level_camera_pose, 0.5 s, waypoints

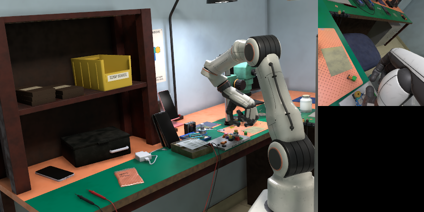R 334 507 1664, -6 100 1, 95 6 -30, 3, tips 24 49 155, 25 85 157, 9 61 105, -14 57 94, -30 56 84. Camera 560, -2 22 97, 100 8 0
R584627666494600501595506470003t500500500i500500500m500500500r500500500l500500500

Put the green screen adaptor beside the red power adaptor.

R589630676485599504596515476003i500499500r500500499
